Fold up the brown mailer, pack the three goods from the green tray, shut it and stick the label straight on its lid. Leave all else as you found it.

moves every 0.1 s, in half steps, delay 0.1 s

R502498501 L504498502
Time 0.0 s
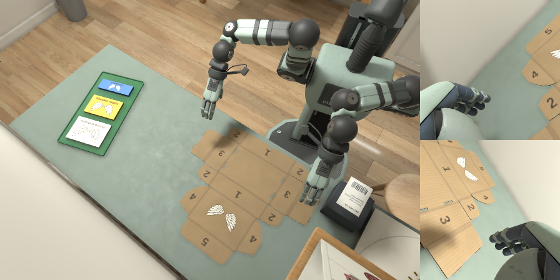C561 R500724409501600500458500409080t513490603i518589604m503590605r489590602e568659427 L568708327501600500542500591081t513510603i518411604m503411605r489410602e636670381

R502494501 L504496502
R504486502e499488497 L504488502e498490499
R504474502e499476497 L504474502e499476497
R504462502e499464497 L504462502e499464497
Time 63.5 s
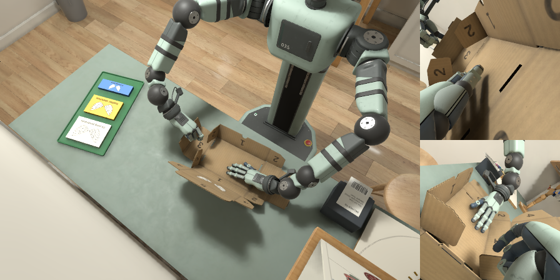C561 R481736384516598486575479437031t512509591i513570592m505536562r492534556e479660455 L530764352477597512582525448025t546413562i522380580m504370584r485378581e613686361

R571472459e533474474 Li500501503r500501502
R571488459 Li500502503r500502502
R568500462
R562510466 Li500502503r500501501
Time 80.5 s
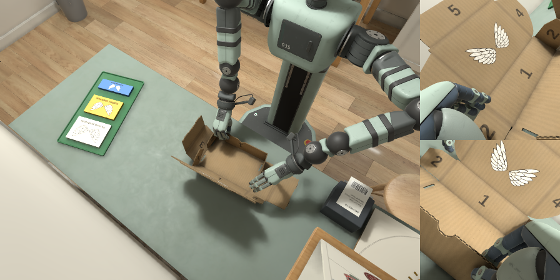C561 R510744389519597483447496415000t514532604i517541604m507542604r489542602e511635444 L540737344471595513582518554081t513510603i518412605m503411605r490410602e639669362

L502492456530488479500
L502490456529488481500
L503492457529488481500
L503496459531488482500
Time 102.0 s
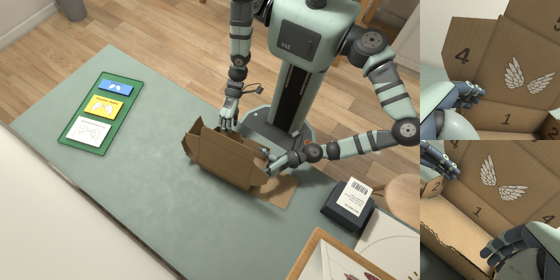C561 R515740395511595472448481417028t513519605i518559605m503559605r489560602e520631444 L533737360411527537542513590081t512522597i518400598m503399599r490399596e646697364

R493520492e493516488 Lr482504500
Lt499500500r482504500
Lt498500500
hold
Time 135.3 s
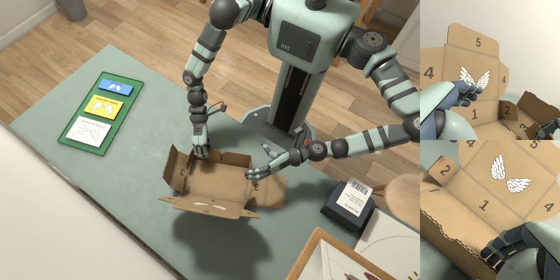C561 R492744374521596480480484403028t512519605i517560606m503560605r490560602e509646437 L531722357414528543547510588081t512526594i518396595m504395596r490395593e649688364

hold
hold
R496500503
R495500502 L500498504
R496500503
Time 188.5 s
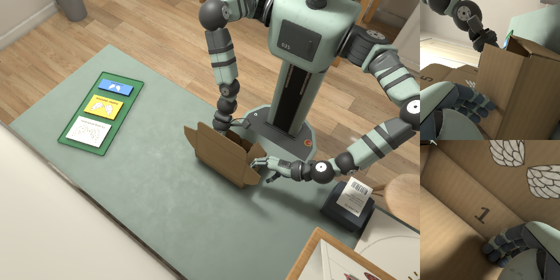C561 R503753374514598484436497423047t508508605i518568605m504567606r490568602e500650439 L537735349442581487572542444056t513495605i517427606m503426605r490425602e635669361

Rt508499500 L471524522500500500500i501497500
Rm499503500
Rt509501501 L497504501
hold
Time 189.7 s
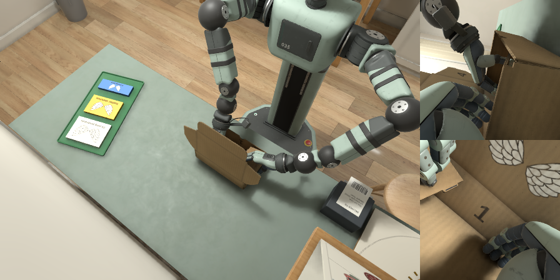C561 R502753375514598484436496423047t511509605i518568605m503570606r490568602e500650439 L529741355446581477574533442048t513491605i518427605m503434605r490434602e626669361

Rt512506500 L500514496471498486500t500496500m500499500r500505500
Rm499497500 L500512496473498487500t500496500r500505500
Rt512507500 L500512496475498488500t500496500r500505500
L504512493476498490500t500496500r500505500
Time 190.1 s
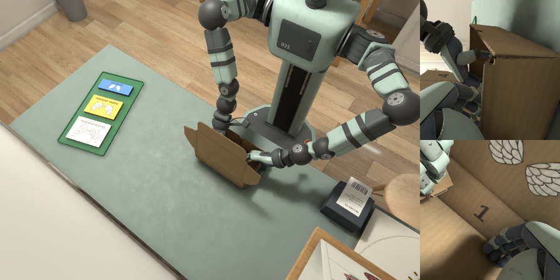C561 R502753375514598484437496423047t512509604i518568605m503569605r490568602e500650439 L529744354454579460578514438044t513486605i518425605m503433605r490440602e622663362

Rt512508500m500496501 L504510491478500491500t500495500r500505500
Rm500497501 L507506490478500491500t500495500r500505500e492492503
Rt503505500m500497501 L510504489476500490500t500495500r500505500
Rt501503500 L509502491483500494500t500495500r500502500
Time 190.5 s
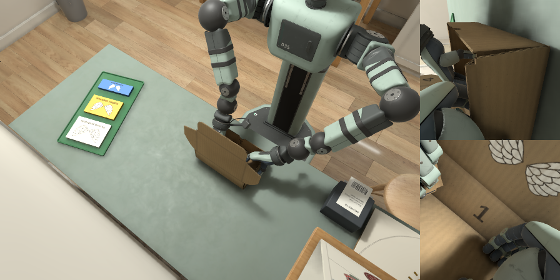C561 R502753374512598483436494423041t522514604i518568605m503568605r490567602e500650439 L530745352459574446578498437041t513481605i518423605m503432605r490445602e619660363

Rt499501500 Lt500495500i500502501m500501500r499500500
Rt497500500 Lt500495500m500501500
Rt496500500 Lt500496500i500502501
Rt494499500 Lt499495500i500501500m500501500
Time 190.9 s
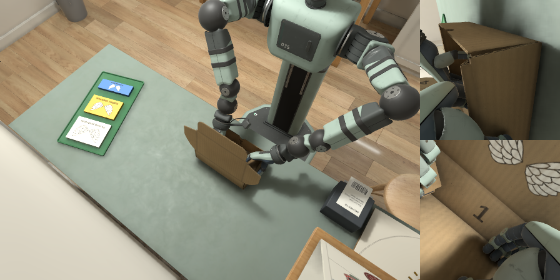C561 R502753374512598482436494424041t522514604i518568605m503568605r489567602e500651439 L531745351460571443578493437037t513475605i518421605m503431606r489445603e619659363

Rt492499501m500497502r500502500 L503504495t499496500i501500500r501500500
Rt491498501m501497502 Lt500495500
Rt489498500 Lt501495498i500504501m501503499r501488499
Rt488498500r500500501 Lt501494498i499506501
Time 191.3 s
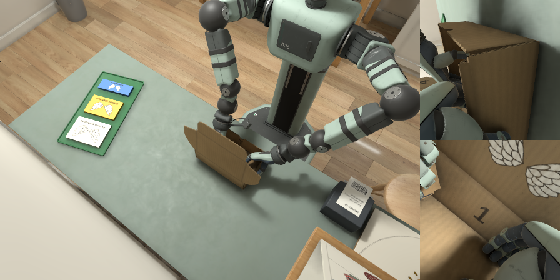C561 R503753374513598482436494424041t520514605i518568605m503567605r489569602e501650439 L531745351460571442578493437033t513471605i518420605m503431606r489443603e619659363

Rt486497499r500499500 Lt501494498i499508501m501506499r500491499
Rt486497499m501500501 Lt500495498m500506499r500497500
Rt486497499 L500500500t500494498i500506500m500506499r500501500
Rt488497500 Lt501494498
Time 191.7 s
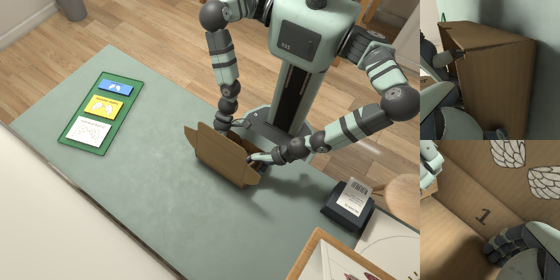C561 R503753373513597482436495424041t514513604i518568605m504566605r489568602e501650439 L532745351460571442578493438025t513467603i517425606m503433605r490433602e619659363

Rt489497500m500501501 Lt501494498i500504500
Lt501493498i500504500m500504500r500501500
Rm500502501 Lt501492497i500504500m500504499
Rt493497500 Lt502491497i500505500m500505499r500502500
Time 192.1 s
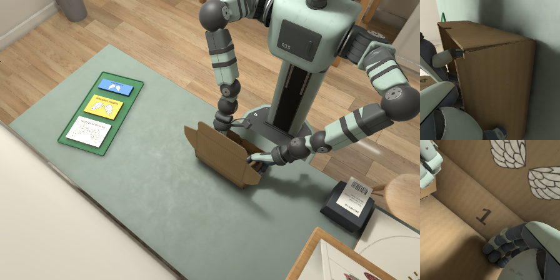C561 R503753374514598483436496424042t510512604i518568605m504566605r489568602e500650439 L532745350460571442578493438021t513465603i517428606m503435605r490434602e619659363

Rt495496500m499502501 Lt502490496i500505500m500505499
Rt496496500 Lt502489496i500506500m500506499r500502500
Rt497496500 Lt502488495
Rt498496500m499503501 Lt502487494i500507499
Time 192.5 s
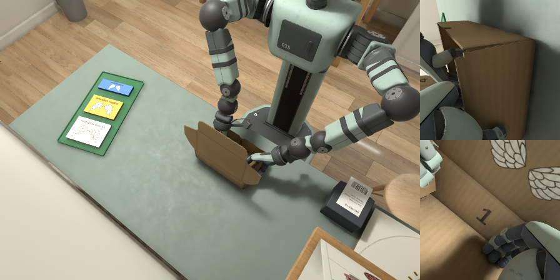C561 R503753374514598483436496423042t508512604i518568605m504566606r489568602e500650439 L532745350460571443578493438019t513465603i517430606m503436605r490436602e619659363

Rt499496500 Lt502486494i500507499m500507499r500501500
Lt502485493i500508499
Rt500496501m499504501 Lt502483493i500508499m500508498r500503500
Rt501496501 Lt502482492i500509499
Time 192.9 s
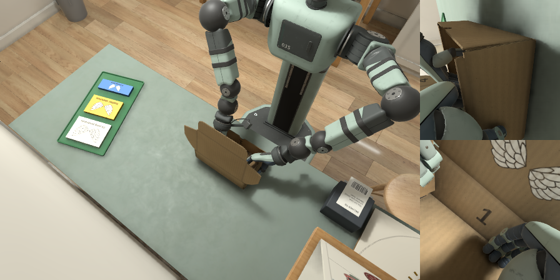C561 R503753374514598483436496423042t509512604i518568605m504566605r489568602e500650439 L532745350460571443578493438017t513464603i517431605m503437605r490437602e619659363

Rt502496501 Lt502481491i500509499m501509498
Rt502495501m499504501 Lt503479490i500510499
Rt503495501 Lt503478490i500511499m501510498r500499500
Lt503477489m500510497
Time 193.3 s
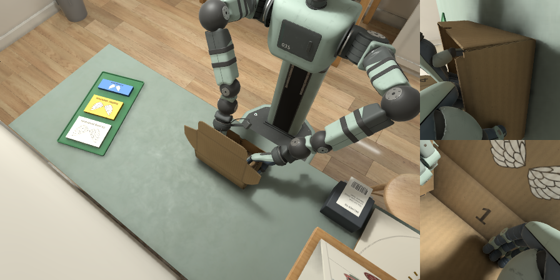C561 R503753374514598483436496423043t510512604i518568605m504568605r489568602e500650439 L532745350460571442578493438016t513464603i517433605m503438605r490440602e619659363

Rt503495501m499503500 Lt503476487i500512498m500511496r500501500
Rt503495501m499502500 Lt503475487r500503499
Lt503475486i500513498
Rt504495501 Lt504474485i500513498m501511497r499500500
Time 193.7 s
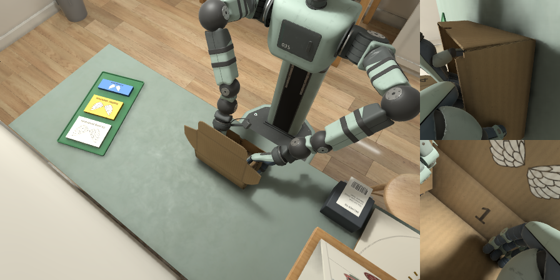C561 R503753374514598484436496423044t511512604i518568605m503570605r489568602e500650439 L532745350460571442578493438015t513463603i517433605m503438605r490441601e619659363

Rm499500501 Lt504473485i500514498r500499501
L496502503t504472483m501512496r500498501
Rt504495500m500499501 L499508502
L501514498t504471482i500515497
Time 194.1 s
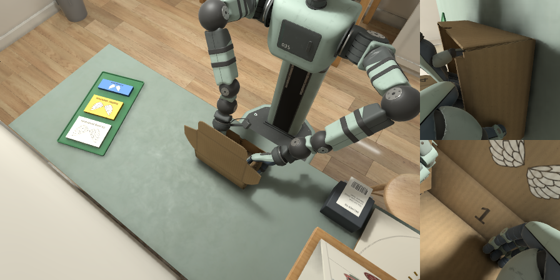C561 R503753374514598484436496423044t511511605i518568605m503569605r489568602e500650439 L532745350460571442578493438014t513463603i518434605m503438605r490440602e619659363

L500518500
Rt504495500 L500522500
Rt504495501m499498500 L499524502
L497524501t507473484i499514497m501513496
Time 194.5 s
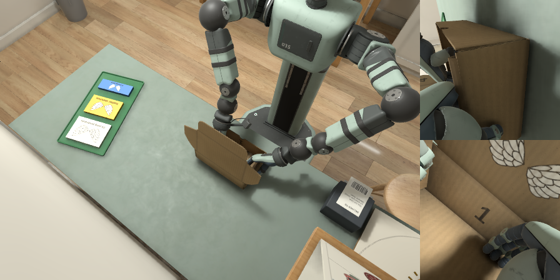C561 R503753374513598483436495423044t512511604i518568605m504569605r489568602e500650439 L533746350459571442578494438010t510460602i518436605m503439605r490440602e620660363

Rt505495501 Lt508472481i499515497m501511497
Rt505495501
Rm500497500
hold
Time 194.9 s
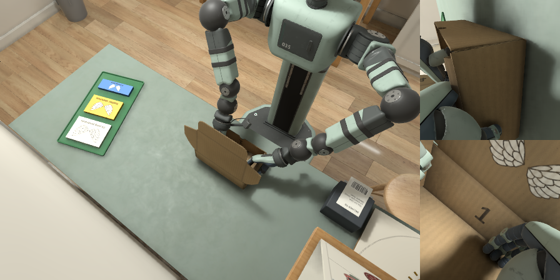C561 R503753374513598483436496423044t512512604i518568605m503569605r489568602e500650439 L533747350459571442578494438008t510459601i517438605m503440604r490440602e619661362

hold
Rt506495501m500496500
L496518503
Rm499496500 L500518500
L503516499
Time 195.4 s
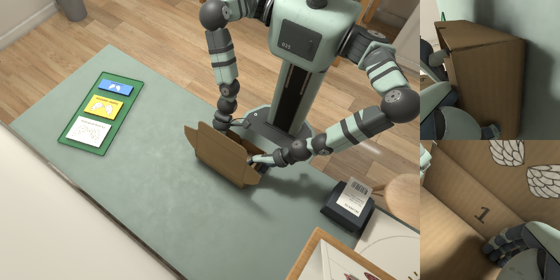C561 R503753374513598484436496423044t513511604i518568605m504568605r489568602e500650439 L533747350459571442578495438007t509459601i517438605m503440604r490440602e619661362

Rt505496501
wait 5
Lt508474483r500501500
Rm500498500 L500514500
hold
Rt504496500m500499500 Lr500499500
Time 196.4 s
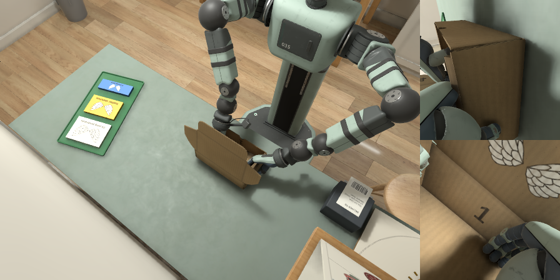C561 R502753374514598484436496423043t513511604i518568605m503567605r489568602e500650439 L533747349459571442578494438007t510458601i517438605m503440604r490439602e620661362

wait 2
Rt503496501m500499501 L502522501r500501500
L502528501
L502532501
Rt503496501 L500536500
L502538501r500499500
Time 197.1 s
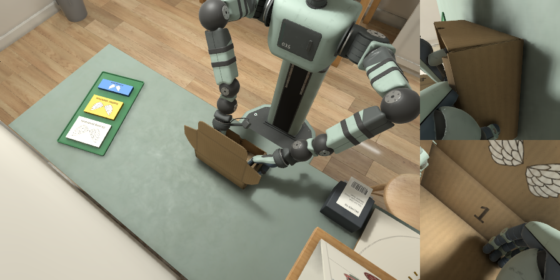C561 R503753374513598483436496423043t513512604i518568605m503568605r489568602e500651439 L533747350459570442578495438006t508458601i517439605m503440604r490440602e620661362

Rt502495501 L502538501
L503538499
L503538499r500501500
Rt502494500 Lm500507498
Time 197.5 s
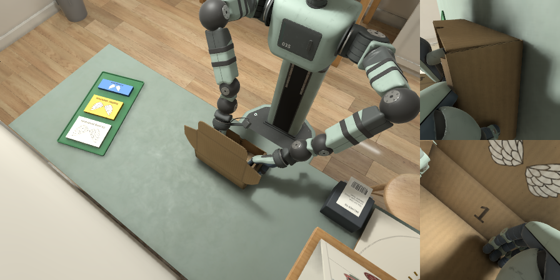C561 R503753375513598483436495423042t513513605i518568605m503568606r489568602e500651439 L533748350460571442579495439004t508459601i517442604m503442604r490439602e619662362

Rt501494500m500498500
Lt507479488i500506499m500505499
Rt501494500m500498500 L502538501t502492497i500502500m500502500r500499500
L500540500t500501500i500499500m501500500
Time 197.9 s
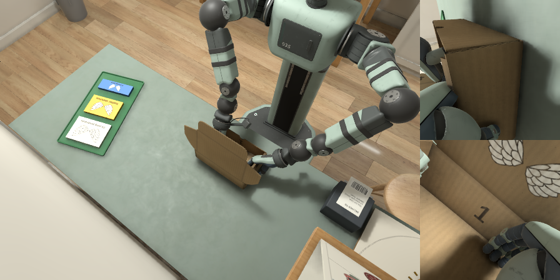C561 R503753374513598483436495423043t513512604i518568605m503568605r489568602e500651439 L533748350460571442579495439004t508459601i516442604m503443604r490440602e619662362

Rt501494501 L501540498m500499500
Rt501494501 L504536497t502498499i500498500m500498500r500498500
L504534496r500499500
Rt500494501 Lt502495498i500501500m501500500
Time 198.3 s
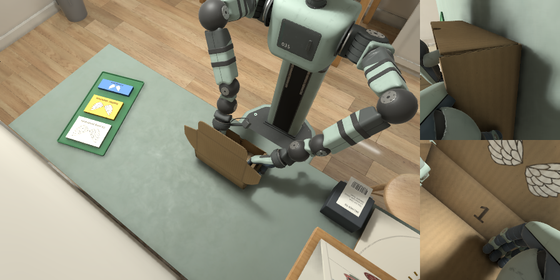C561 R503753374514598483436496423043t513512604i518568605m504568605r489568602e500651439 L532750351461573444579495438011t506465603i516441604m503442604r490439602e618662362

L507532495t502494498m500501500r500502500
Lt503493497i500502500m500502500
Lt503492497i500502500m500503500r500503500
Lt504491497i500503500m500503500r500503500
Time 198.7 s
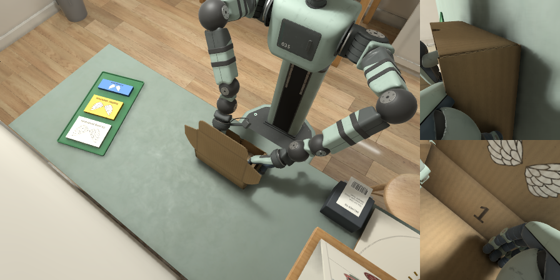C561 R503753374514598483436496423043t513512604i518568605m504568605r489568602e500651439 L532750351461573444579495438011t506466603i516442604m503442604r490440602e618662362

Lt504490497i500503500m500503500r500503500
Rt499493500 Lt504489496i500503500
Lt504489496
L507524504t504492496i500498500m500498500r500497500
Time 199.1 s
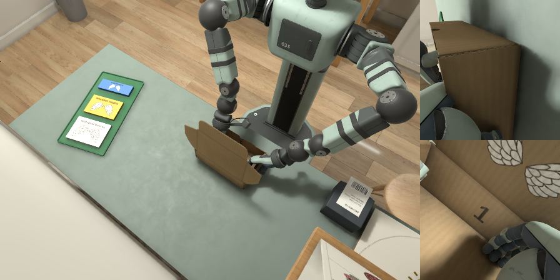C561 R503753374514598483436496423043t513512604i518568605m503568605r489568602e500651439 L532750351461573444579495439007t506465602i516445604m503446604r490443602e618662362

L506516510t506503498i501492500m500492500r500494500
L504506511t508515500i501486500m500488500r500491500
L503494508t509521501i501489501m500489501r500492500
Rm500501501 L500488504t505521502i501494501
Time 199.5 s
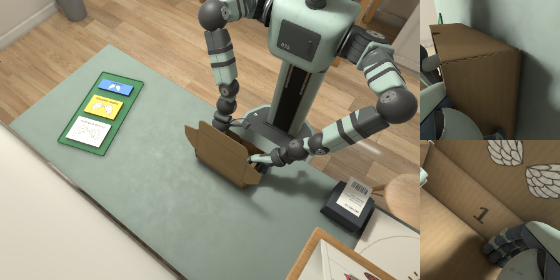C561 R502753374514598483436496423044t513510604i518568605m503566605r489568602e500650439 L533750352462573444578493438024t513473602i517435605m503437604r490436602e618661363

R507524508t499496501 L498484504t499512502r500497500
R507514508m500501501 L497480501
R507500508 L497474501t497501501
R505476507t499496501m500501501 L497466505506498501500
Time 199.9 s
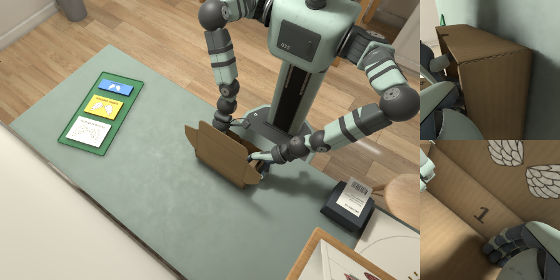C561 R503753374514598484436497423044t512511605i518568605m503567605r489568602e500650439 L532746352460572443578493438044t514489604i518432605m503432605r490432602e619659363

R504454506t500498500 L499458511512498499500
R502460505t501503500 L502470510509500500500
Rt501504499m500500499 L501488507
L499500502
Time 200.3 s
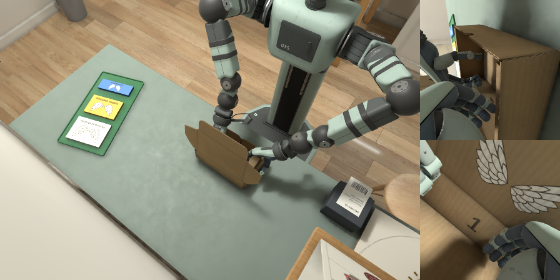C561 R503746375514598484436496423047t512508605i518568605m503568606r489568602e501645442 L532740354461575447578497438044t513489605i518432605m503432605r490432602e621654365

hold
hold
hold
R501498507
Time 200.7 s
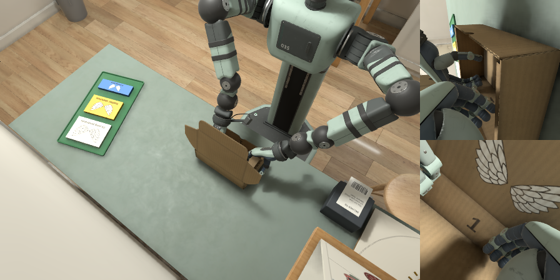C561 R503746374514598484436497423044t513511604i518568605m503568605r489568602e501645442 L532740353461575447578497438044t513489605i518432605m503432605r490432602e621654365

R503498508 L503500504
R501498507
hold
R499500502
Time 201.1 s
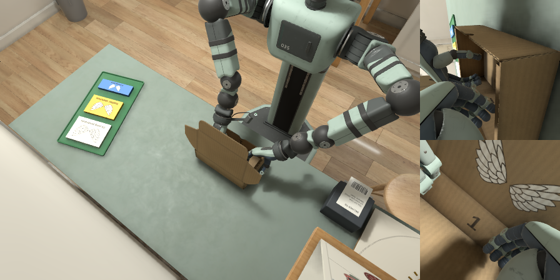C561 R503746376514598484436497423044t513511604i518568605m503568605r489568602e501644442 L532740354461575447578497438044t513489605i518432605m503432605r490432602e621654365

hold
R501494503t500499500i500501500m500501500r500502500 L503494504503498499500
R499450511t500495500i500505500m500505500r500505500 L518458513520488496500e529478510
R497400521502500501500t500492500i500508500m500508500r500508500 L538420523537474494500
R484388550504500504500t500489500i500511500m500511500r500510500 L557418519542462496500
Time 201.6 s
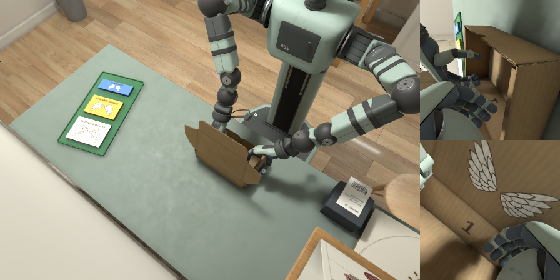C561 R503739376514598484436497423049t513509604i518570605m503570605r489571602e501641445 L535735355465581452582501443044t513489605i518432605m503432605r490432602e624652366

R465406579507500508500t500488500i500511500m500511500r500510500 L570440508539454502500
R446432596512500512500t500488500i500510500m500511500r500509500 L574462494534448503500
R436446602514498512500t500489499i500510499m500511500r500510500 L574474485531446504500
R432454607514498512500t500490497i500510497m500511498r500511498 L575478484530446506500
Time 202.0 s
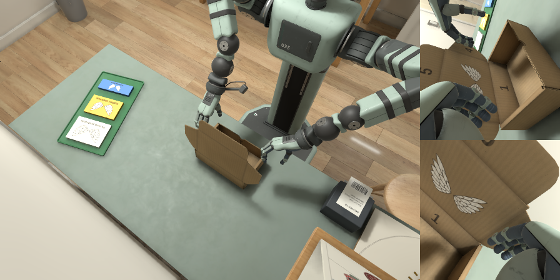C561 R495721393508599491437497423078t512494604i518585605m503584605r489583602e501625463 L550723356479592467596513476044t513489605i518432605m503432605r490432602e641645371

R430456610514498512500t500489495i500510495m500511496r500513496 L579478485530446508500
R422462604511502510500t500489494i500512493m500511494r500512494e475492608 L580476488528446507500
R409470593507506504500t500489493i500513492m500511493r500511493e466508604 L578476487529448505500e571524533
R397478587506510501500t498493495e466520597 L576476486529448505500e570538530
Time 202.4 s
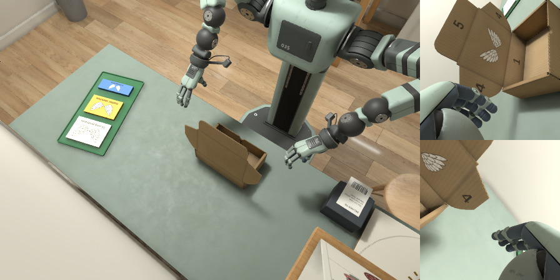C561 R480712416501600499437500422080t513481599i518595601m503598601r489598597e498620488 L567718352484597481596519519044t513489605i518432605m503432605r490432602e660648377

R393484581504510500500t500496497i500509494r500504497e464532591 L573480487529448505500e566558524
R409488567503510499500e440566591 L548488493519466503500e540546513
R426488555500508500500i500504496e424598585
R434490548502506501500i500503497e433602567 L502498501501498498500
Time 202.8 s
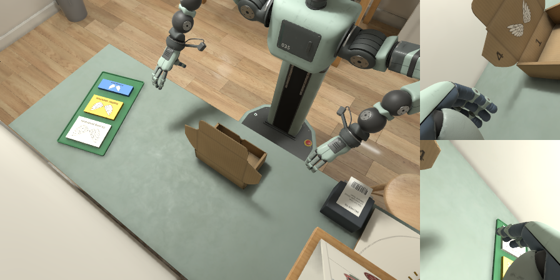C561 R460709432502600501432503427080t512476595i518603597m503604597r489604593e488628509 L580715350485599493586517549044t513489605i518432605m503432605r490432602e673658382

R426490555503508499500i500503497e448600555
R411486567503510499500i500503497e458604548
R399484577503510499500e471594541 L502498501
R395484582503510499500e480576526
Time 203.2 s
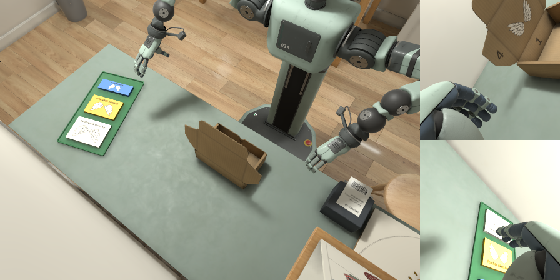C561 R443707445503600502428504431080t512476595i517603597m503604597r489604593e477651523 L579715350486599493586516549044t513489605i518432605m503432605r490432602e673658382

R414488569503510499500e489548513
R457494537e495520502
R491496509
hold
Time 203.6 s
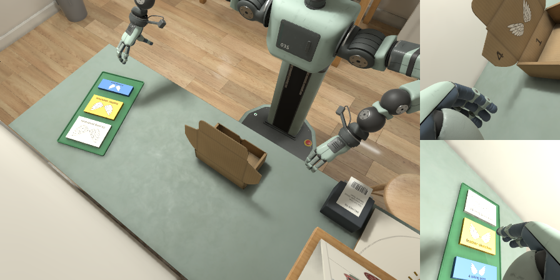C561 R428705457505600503424506435080t512476595i517603597m503604597r489604593e474663527 L579715350486599493586516549044t513489605i518432605m503432605r490432602e673658382

hold
hold
hold
R501496498 L504498502
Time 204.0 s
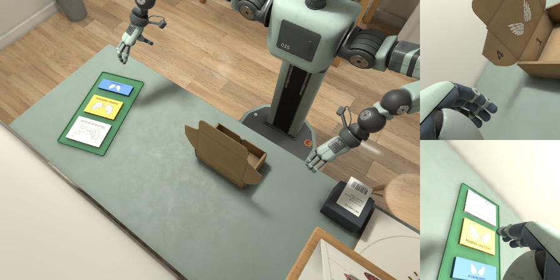C561 R429705456504600504424506435080t512476595i517603597m503604597r489604593e474663527 L579715350486599493586516549044t513489605i518432605m503432605r490432602e673658382

L504498500
hold
hold
hold
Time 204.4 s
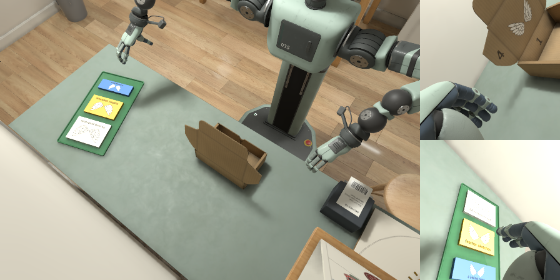C561 R429705456504600504424506435080t512476595i517603597m503604597r489604593e474662527 L579715350486599493586516549044t513489605i518432605m503432605r490432602e673658383

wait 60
B500497504
B498487516
B496474533
R496502507 B495462548
